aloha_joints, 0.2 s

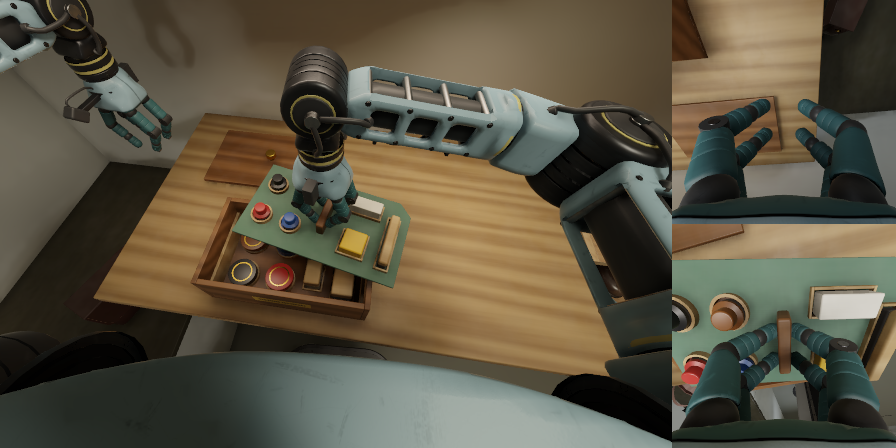R joints 86 10 -81 102 -93 99 17, 369 45 964, 0 -1 -100, -27 -96 1, 8, tips 19 -12 130, 19 12 131, -19 13 130, -19 -12 130. L joints 111 64 -112 81 -81 88 96, 512 419 975, 0 0 -100, 17 99 0, 28, tips 19 22 131, 19 -22 131, -19 -21 131, -19 22 131. Torso joints 670. Base. Camera 121 8 1353, 50 4 -87, 8 -100 0
[1.942, 1.119, -1.954, 1.420, -1.409, 1.544, 1.669, 0.25, 0.019, 0.022, 0.131, 0.019, -0.022, 0.131, -0.019, -0.021, 0.131, -0.019, 0.022, 0.131, 1.492, 0.172, -1.416, 1.775, -1.620, 1.736, 0.296, 0.07, 0.019, -0.012, 0.130, 0.019, 0.012, 0.131, -0.019, 0.013, 0.130, -0.019, -0.012, 0.130, 0.670, 0.000, 0.000, 0.000]

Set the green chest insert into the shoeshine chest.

[1.942, 1.119, -1.954, 1.421, -1.409, 1.544, 1.671, 0.25, 0.019, 0.022, 0.131, 0.019, -0.022, 0.130, -0.019, -0.022, 0.131, -0.019, 0.022, 0.131, 1.485, 0.073, -1.441, 1.730, -1.638, 1.710, 0.178, 0.00, 0.019, 0.001, 0.124, 0.019, -0.011, 0.118, -0.019, -0.010, 0.119, -0.019, 0.010, 0.119, 0.670, 0.000, 0.000, 0.000]
